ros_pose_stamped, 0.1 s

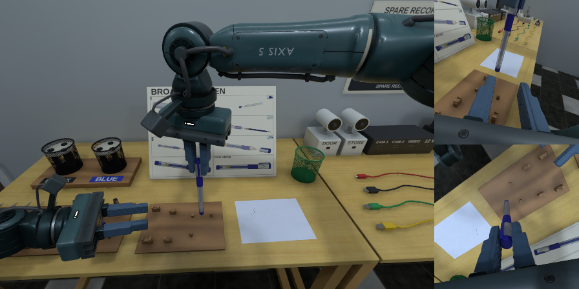R 417 22 199, 3 0 -100, 34 94 1, 14. L 375 138 109, 25 -95 -17, -97 -25 0, 30. Base. Camera 119 -3 438, 84 -3 -54, -4 -100 0
right_pose: {position: {x: 0.4170, y: 0.0217, z: 0.1988}, orientation: {x: 0.171, y: 0.985, z: 0.004, w: 0.015}}
right_gripper: {position: 0.0141}
left_pose: {position: {x: 0.3753, y: 0.1381, z: 0.1092}, orientation: {x: 0.606, y: -0.469, z: 0.509, w: 0.392}}
left_gripper: {position: 0.0299}
base: {forward: 0.0000, left: 0.0000, turn_left: 0.000}

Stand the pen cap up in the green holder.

right_pose: {position: {x: 0.4421, y: -0.0299, z: 0.2208}, orientation: {x: 0.168, y: 0.985, z: 0.001, w: 0.029}}
right_gripper: {position: 0.0002}
left_pose: {position: {x: 0.3725, y: 0.1466, z: 0.1097}, orientation: {x: 0.605, y: -0.470, z: 0.509, w: 0.392}}
